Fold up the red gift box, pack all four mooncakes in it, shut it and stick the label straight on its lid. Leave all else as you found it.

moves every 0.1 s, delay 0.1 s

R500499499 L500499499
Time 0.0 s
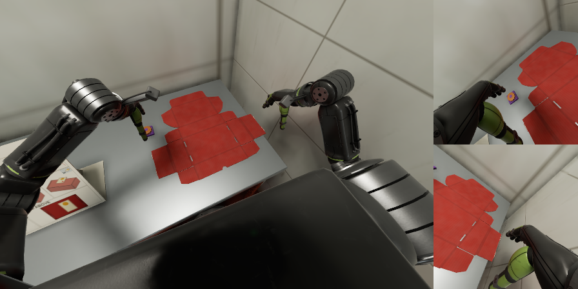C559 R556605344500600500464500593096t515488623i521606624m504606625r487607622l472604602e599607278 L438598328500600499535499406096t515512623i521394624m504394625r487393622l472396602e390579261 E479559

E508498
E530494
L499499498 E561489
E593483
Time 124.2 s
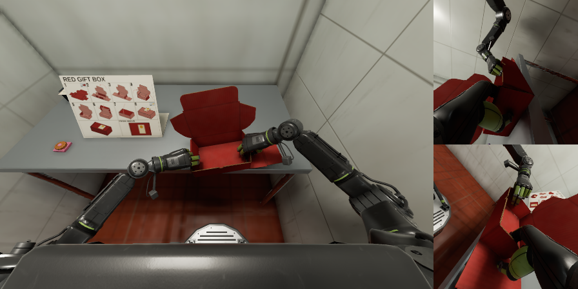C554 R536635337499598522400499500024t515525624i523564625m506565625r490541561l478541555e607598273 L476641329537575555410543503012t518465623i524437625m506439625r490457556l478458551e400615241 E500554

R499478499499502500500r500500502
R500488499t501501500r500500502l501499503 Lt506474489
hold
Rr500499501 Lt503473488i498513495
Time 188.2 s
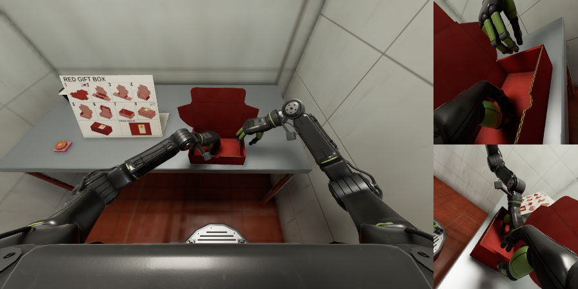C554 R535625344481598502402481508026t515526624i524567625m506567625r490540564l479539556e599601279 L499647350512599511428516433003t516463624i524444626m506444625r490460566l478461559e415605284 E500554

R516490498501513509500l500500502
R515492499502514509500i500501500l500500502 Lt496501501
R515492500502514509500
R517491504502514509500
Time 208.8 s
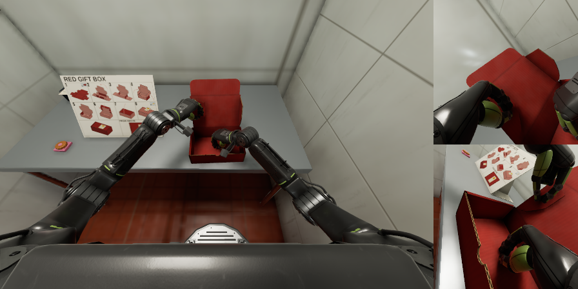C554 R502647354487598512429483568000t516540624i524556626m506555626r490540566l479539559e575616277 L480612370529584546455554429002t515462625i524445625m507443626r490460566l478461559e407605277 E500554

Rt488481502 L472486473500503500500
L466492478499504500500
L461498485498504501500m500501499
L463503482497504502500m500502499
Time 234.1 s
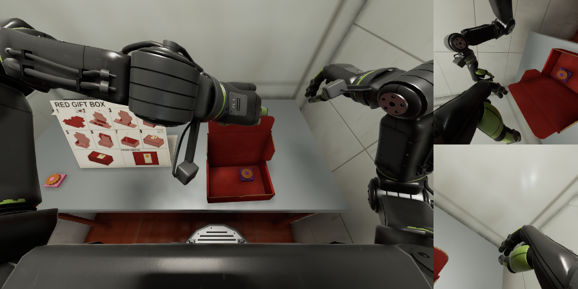C554 R571565339500591542500458591002t515538625i524556626m506555626r490540566l479539559e611591274 L510556315497570572400494502083t515503624i524404626m506405626r490460566l479461560e415522302 E500554

L477454506
L470469505500498501500e473493480
L461486505498495499500
L453500504496493498500
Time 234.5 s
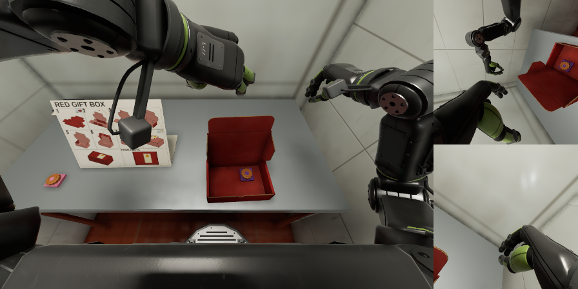C554 R571564339500591542500458591002t515538625i524556626m506555626r490540566l479539559e611591274 L497543318495570572400494499083t515503624i524404626m506405626r490460566l479461560e402519293 E500554

L448508504494492497500
L447512504494491497500
L447513503494491497500
L448512503493491497500e466523461
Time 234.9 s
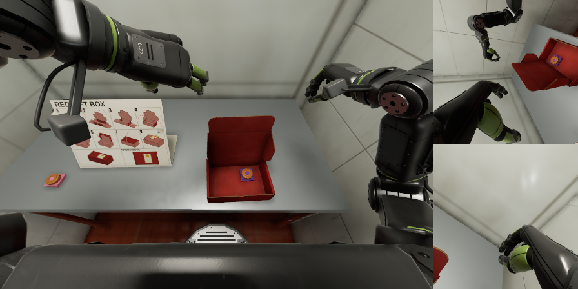C554 R571564339500591542500458591002t515538625i524556626m506555626r490540566l479539559e612591274 L474548320490576564401498487083t515503624i524404626m506405626r490460566l479461560e384531279 E500554

L449512503493491497500e470522459
L449511503494491497500e475521458
L448511503494491498500e479519458
L448512503494491498500
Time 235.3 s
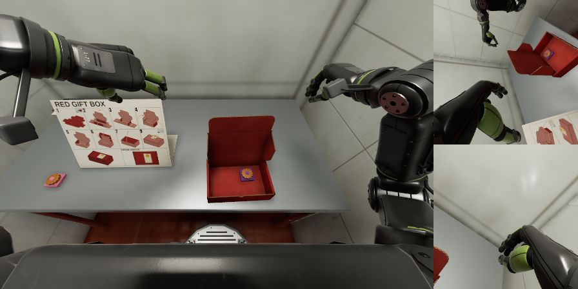C554 R571564339500591542500458591002t515538625i524556626m506555626r490540566l479539559e612591274 L451554321486583555404501474083t515503624i524404626m506405626r490460566l479461560e372540260 E500554

L448512504494491497500
L448512504493491497500
L448512503493491497500
L449512503494491498500
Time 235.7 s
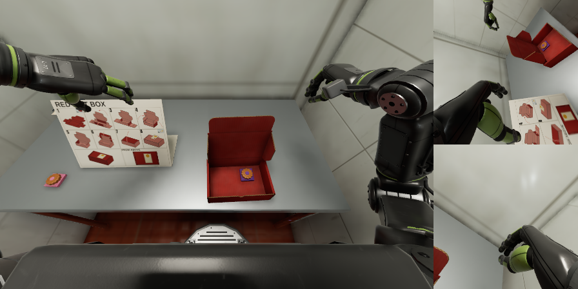C554 R571565340500591542500458591002t515538625i524556626m506555626r490540566l479539559e612591274 L428560323483588544408502461083t515503624i524404626m506405626r490460566l479461560e368547244 E500554

L449512503494491498500
L449512503494491497500
L448512503494491497500
L448512503493491497500
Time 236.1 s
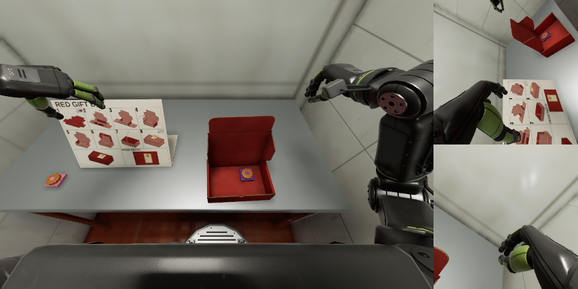C554 R571565340500591542500458591002t515538625i524556626m506555626r490540566l479539559e612591274 L405566325482593533414502449083t515503624i524404626m506405626r490460566l479461560e367549235 E500554

L449512503493491497500
L449512503494491498500
L449512503494491498500
L449512503494491497500
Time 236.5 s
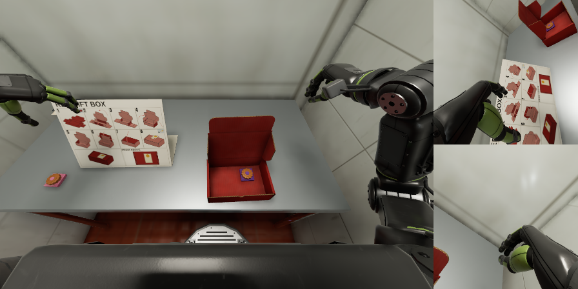C554 R571565340500591542500458591002t515538625i524556626m506555626r490540566l479539559e612591274 L382572326483596521422500437083t515503624i524404626m506405626r490460566l479461560e368549234 E500554

L449512503494491497500
L450512503494492498500
L452513502494491499500
L458517499496489500500
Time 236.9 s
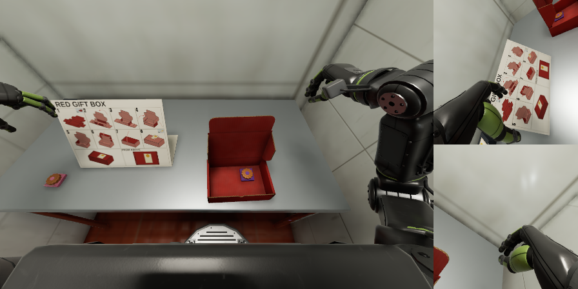C554 R571564340500591542500458591002t515538625i524556626m506555626r490540566l479539559e612591274 L359578327486599510431497428083t515503624i524404626m506405626r490460566l479461560e368549239 E500554

L465521494499487502500
L472526488502485505500
Re500500501 L478529485504484506500e500505472
L480530484504484507500e501506472
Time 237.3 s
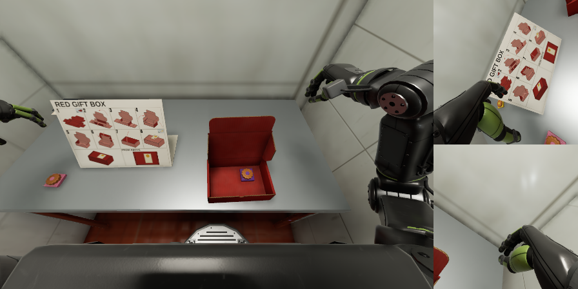C554 R572564339500591542500458591002t515538625i524556626m506555626r490540566l479539559e612591274 L345590323479598507449495414083t515503624i524404626m506405626r490460566l479461560e368550232 E500554

L480531485504483507500
L480532485504483506500
L481531486504484506500
L480531486504484507500
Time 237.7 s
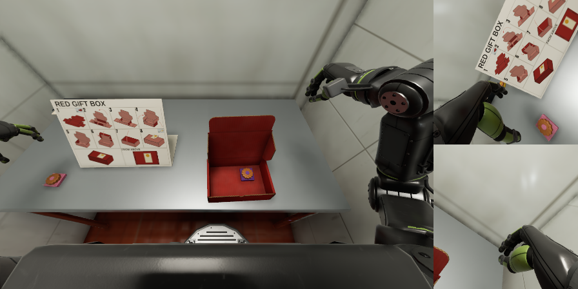C554 R572564340500591542500458591002t515538625i524556626m506555626r490540566l479539559e612591275 L335604317469595505473496404083t515503624i524404626m506405626r490460566l479461560e369550223 E500554

L480532486504484506500
L483534487503486505500
L487536490503489505500
L494533495502494503500
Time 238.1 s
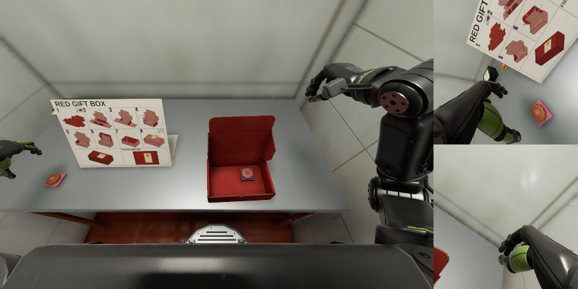C554 R572564340500591542500458591002t515538625i524556626m506555626r490540566l479539559e612591275 L327620311460592502494500400083t515503624i524404626m506405626r490460566l479461560e369549221 E500554

L499526498
L500513500
L501503499
hold
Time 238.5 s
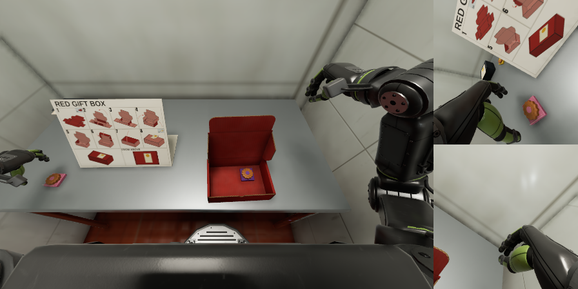C554 R572564340500591542500458591002t515538625i524556626m506555626r490540566l479539559e612591275 L326628311460591502496500400083t515503624i524404626m506405626r490460566l479461560e369549224 E500554

L501498499
Re499500500 Le500504499
hold
Re500499500 Le501508496
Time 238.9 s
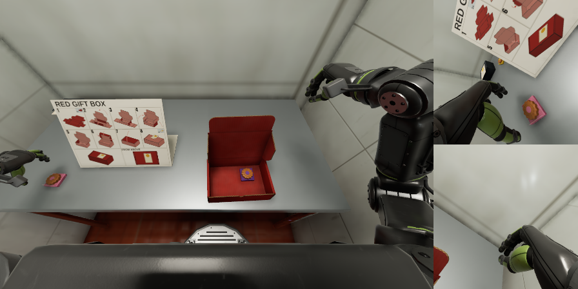C554 R572564340500591542500458591002t515538625i524556626m506555626r490540566l479539559e612591275 L326628311460591502496500400083t515503624i524404626m506405626r490460566l479461560e368551224 E500554

Le502513495
L501497499
Le502510495
Le501513497
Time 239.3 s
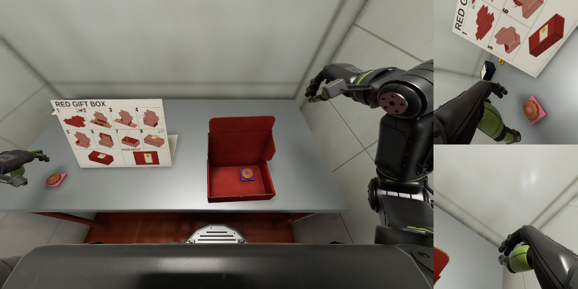C554 R572564340500591542500458591002t515538625i524556626m506555626r490540566l479539559e612591274 L326628311460592502496500400083t515503624i524404626m506405626r490460566l479461560e369555221 E500554

L500498500e502513496
L500498499500499501500e502512496
L500498499e503515495
L501499498500500500500e503517496
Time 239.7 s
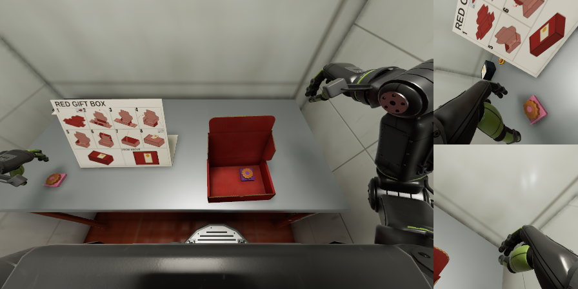C554 R572564340500591542500458591002t515538625i524556626m506555626r490540566l479539559e612591275 L326628311459591502496500400083t515503624i524404626m506405626r490460566l479461560e370561220 E500554

Le503517498
Le504518498
L500498499e505520498
Le505521500
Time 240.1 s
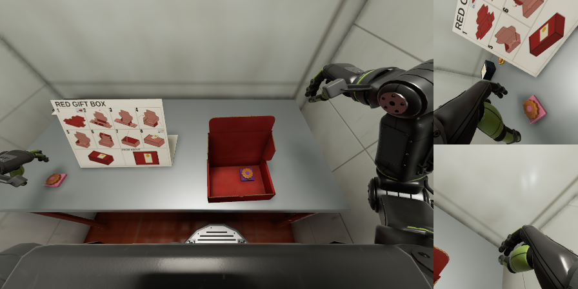C554 R572564340500591542500458591002t515538625i524556626m506555626r490540566l479539559e612591274 L326628311459591502496500400083t515503624i524404626m506405626r490460566l479461560e372569218 E500554

Le506520499
hold
hold
hold
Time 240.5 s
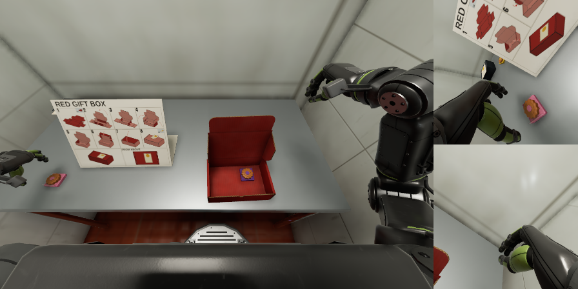C554 R572564340500591542500458591002t515538625i524556626m506555626r490540566l479539559e612591275 L326628311459591502496500400083t515503624i524404626m506405626r490460566l479461560e373574218 E500554

L501516498499501500500e501505502
L502532497499502500500e502508503
L501528498500502500500
L498515497500501501500e508520501
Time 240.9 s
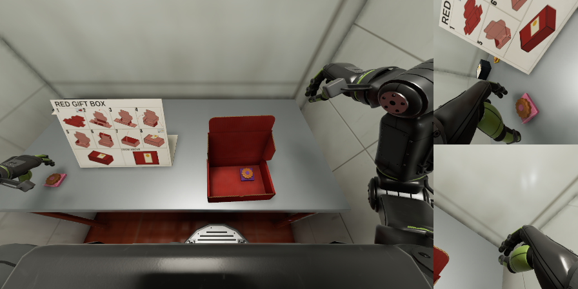C554 R571564340500591542500458591002t515538625i524556626m506555626r490540566l479539559e612591275 L327638310460591502494499400083t515503624i524404626m506405626r490460566l479461560e374576219 E500554

L500511497e520546504
L504513499e518540506
L503513500e510521506
L500512499500500500500e508515505
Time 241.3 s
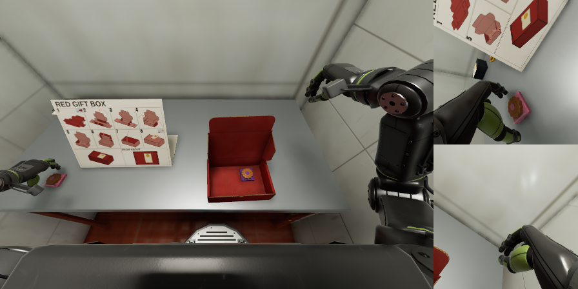C554 R572564340500591542500458591002t515538625i524556626m506555626r490540566l479539559e612591275 L327644310459591502493499400083t515503624i524404626m506405626r490460566l479461560e380591221 E500554

L500508499e507512504
L501503499
hold
hold
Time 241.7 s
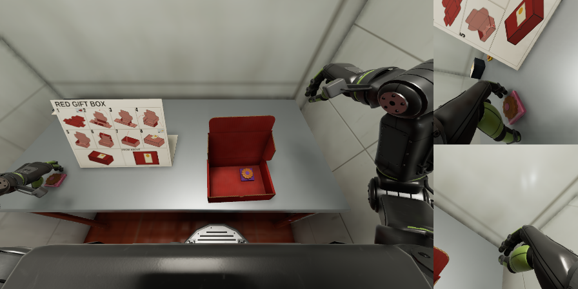C554 R571564340500591542500458591002t515538625i524556626m506555626r490540566l479539559e612591275 L327646310459591502493499400083t515503624i524404626m506405626r490460566l479461560e382594222 E500554

hold
hold
L501498500
L502497500
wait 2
Lt500498500i500501500m500501500
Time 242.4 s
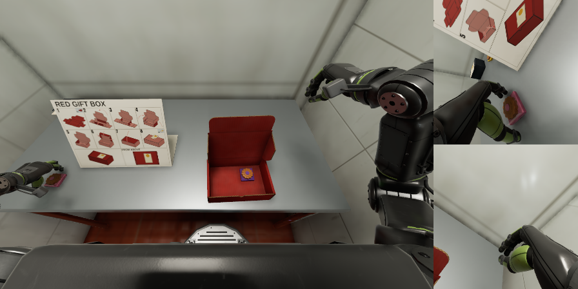C554 R571564340500591542500458591002t515538625i524556626m506555626r490540566l479539559e612591275 L327646310459591502493499400083t515502624i524404626m506405626r490460566l479461560e382594222 E500554

Lt500488500i500511500m500512500
Lt500488500i500511500
Lt500488500i500511500m500511500
Lt500499500i500501500m500501500
Lt500495500i500502500m500503499r500500499l500500499
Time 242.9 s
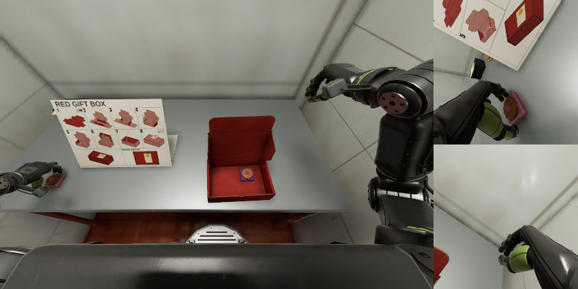C554 R571564340500591542500458591002t515538625i524556626m506555626r490540566l479539559e612591275 L327646310459591502493499400057t515489624i524417626m506417626r490460566l479461560e382594222 E500554

Lt501487499i499506500m500507499r500500497l500500497
Lt501479497i499511499m500511498
Lr500500497l501500497
Lt501480497i500511499m500512498r500500497l501499498
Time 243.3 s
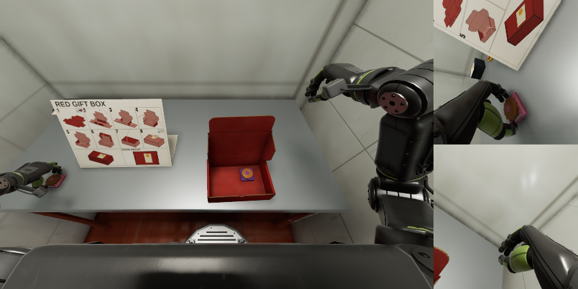C554 R571564340500591542500458591002t515538625i524556626m506555626r490540566l479539559e612591275 L327646310459591502493499400053t515486624i523418626m506419625r490460563l479461556e382594222 E500554

Ll501499498
Lr500500497l500500498
Ll500500498
Li499510499r500499497l500500498
L501488499
L502471499r500499498l500499498
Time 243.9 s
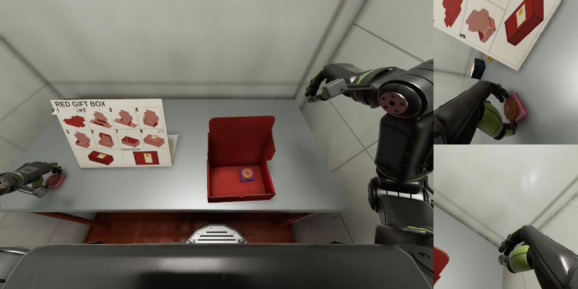C554 R571564340500591542500458591002t515538625i524556626m506555626r490540566l479539559e612591275 L327644310459591502493499400053t516487624i524419626m506419625r490459558l479460553e382593222 E500554

L503457500500501500500e493487495
L506452499500502500500e492484494
L515454497499504500500r500499499l500499499e491478489
L528459496498508499500e494481486
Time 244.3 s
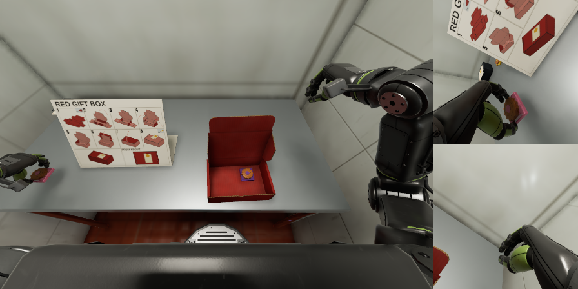C554 R572564340500591542500458591002t515538625i524556626m506555626r490540566l479539559e612591274 L330626310459591503490499400053t516487624i524419626m506419625r490459557l478459551e378586218 E500554

L537462494498510499500e498490487
L541464493497511499500t500479497r499499499e500495490
L542465493497512498500e500496493
L542465493497512498500e499495496
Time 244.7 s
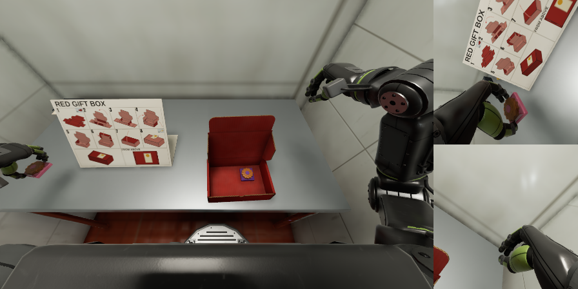C554 R571564340500591542500458591002t515538625i524556626m506555626r490540566l479539559e612591275 L347609307461592507473496404053t515487624i524419626m506419625r490457556l478458551e378583213 E500554

L543465493497512498500e498494499
L543465493497512498500e497494501
L542465493497512499500e495492505
L542465493497512499500e493490508
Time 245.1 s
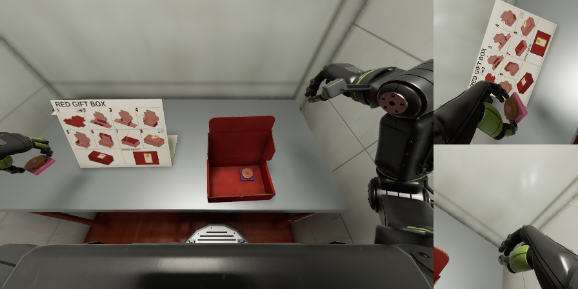C554 R571564340500591542500458591002t515538625i524556626m506555626r490540566l479539559e612591275 L365595304464593510456492410053t515487624i524419626m506419625r490457556l478458551e376580213 E500554

L542465493497512498500e492488511
L542464493497513498500e491486514
L543464493497513498500e491484518
L543464493497512498500
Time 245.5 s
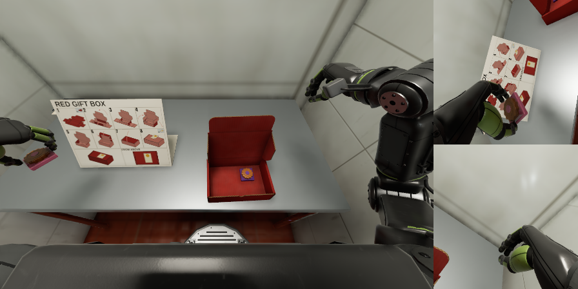C554 R571564340500591542500458591002t515538625i524556626m506555626r490540566l479539559e612591275 L383580301467594512440490421053t515487624i524419626m506419625r490457556l478458551e373574219 E500554

L542464493497512498500
L542465493497512498500
L543464493497512498500
L543465494497512498500
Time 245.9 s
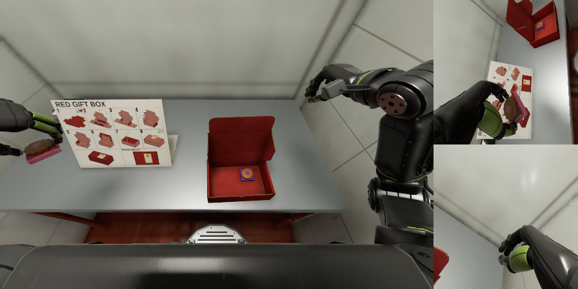C554 R571565340500591542500458591002t515538625i524556626m506555626r490540566l479539559e612591274 L402565298471595514427487433053t515487624i524419626m506419625r490457556l478458551e369562228 E500554

L544470496496513497500
L546478499494514496500
L547484502492514496500
L548488504491514495500
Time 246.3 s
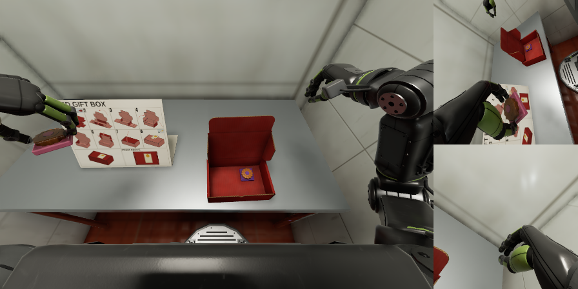C554 R571565340500591542500458591002t515538625i524556626m506555626r490540566l479539559e612591274 L421555297477597510414485451053t515487624i524419626m506419625r490457556l478458551e368546239 E500554

L548490504490514495500
L548491504490515495500t502479497e510462528
L549491504490515494500
L548491504490514494500
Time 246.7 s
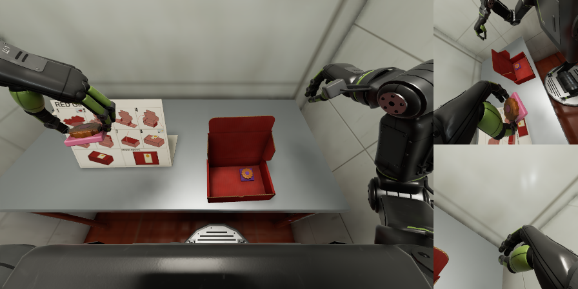C554 R571564340500591542500458591002t515538625i524556626m506555626r490540566l479539559e612591274 L442552298485599499405485474053t515487624i524419626m506419625r490457556l478458551e372529253 E500554

L547499503493512495500
L546509502498509496500e517481526
L544519501502506497500e515486522
L541528500506503498500e514490520
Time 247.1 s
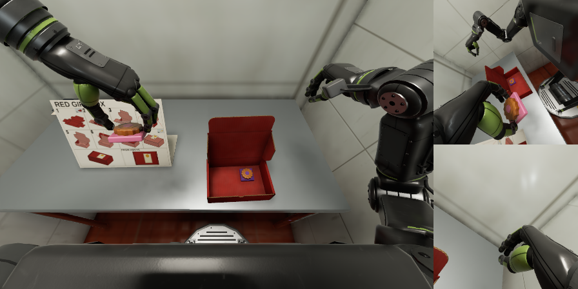C554 R571564339500591542500458591002t515538625i524556626m506555626r490540566l479539559e612591274 L462555299489599495401488489053t515487624i524419626m506419625r490457556l478458551e380520265 E500554

L541533500508501498500e515490520
L541534500508501497500e518490523
L541534500508501498500e523488526
L541535500508501498500e530485528
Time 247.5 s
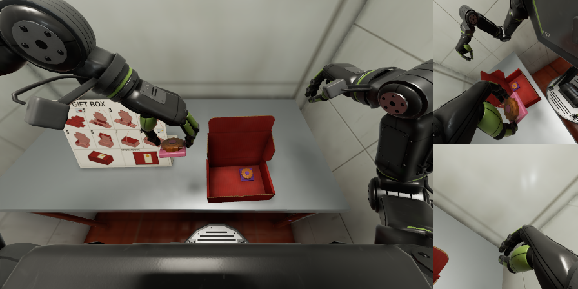C554 R571564339500591542500458591002t515538625i524556626m506555626r490540566l479539559e612591274 L480571300490599506401491490053t516487625i524419626m506419625r490457556l478458551e389515276 E500554

L542535500508501498500e537483530
L541534500509502497500e544483530
L541534500509502497500e550486530
L540534499508502498500e553497533
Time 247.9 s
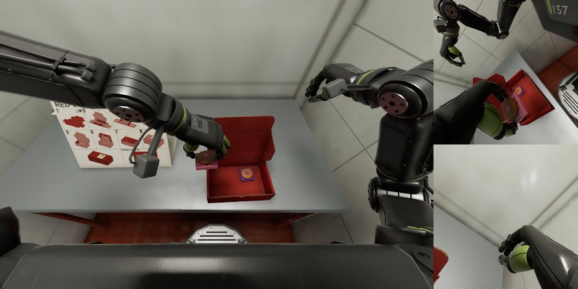C554 R571564339500591542500458591002t515538625i524556626m506555626r490540566l479539559e612591274 L498587300492598518401494491053t516487625i524419626m506419625r490457556l478458551e408507289 E500554

L541534499508502498500e551515538
L541534499508501497500e549530538
L541534500508501497500
L541534500508501498500
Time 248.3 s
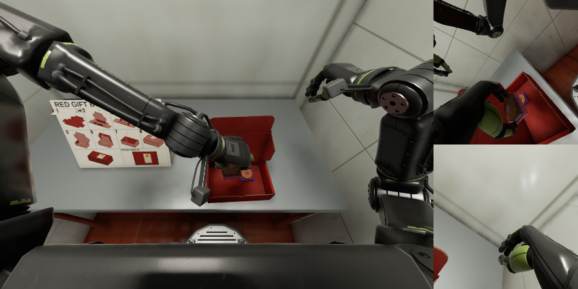C554 R571564339500591542500458591002t515538625i524556626m506555626r490540566l479539559e611591274 L516602300494596528400496493053t516487625i524419626m506419625r490457556l478458551e431518305 E500554

L541534500508501498500
L539534500508502497500
L531537500507501498500
L520542500505501498500
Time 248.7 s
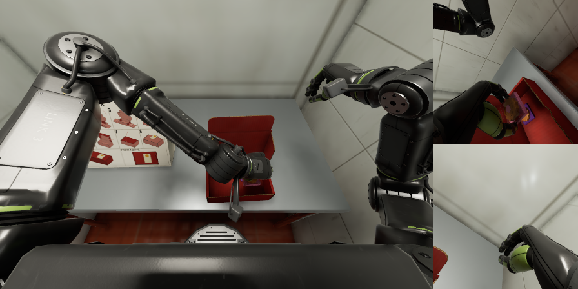C554 R571564339500591542500458591002t515538625i524556626m506555626r490540566l479539559e611591274 L533618300497593538400498495053t516487625i524419626m506419625r490457556l478458551e450537313 E500554

L509544501e508556505
L502544502502500499500e493565501
L498539501e489562496
L498530500e489549493
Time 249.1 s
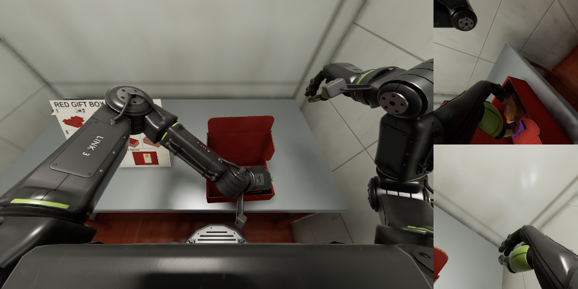C554 R571564339500591542500458591002t515538625i524556626m506555626r490540566l479539559e611591274 L536637300498592540400500496053t516487625i524419626m506419625r490457556l478458551e450562313 E500554

L499521500e492534493
L499515500e495523494
L499508499e498513496
hold
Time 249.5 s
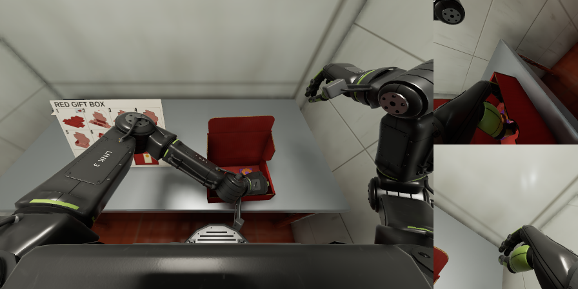C554 R571564339500591542500458591002t515538625i524556626m506555626r490540566l479539559e611591274 L535645300498592540400500496053t516487625i524419626m506419625r490457556l478458551e447574311 E500554

hold
L499499499
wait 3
L498499499
hold
L498500499
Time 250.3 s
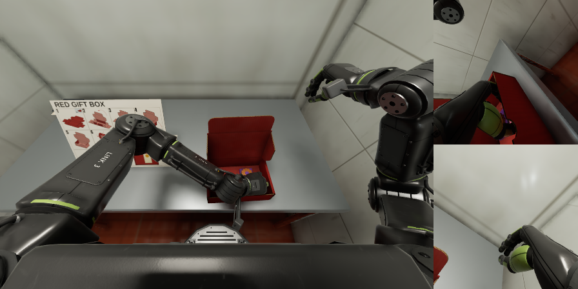C554 R571564339500591542500458591002t515538625i524556626m506555626r490540566l479539559e611591274 L535645300498592540400500496053t516487625i524419626m506419625r490457556l478458551e446574311 E500554

Lt500479497m500511497
L499499499
Lt500485498i500507499m500508498
Lt500496500i500502500m500502500
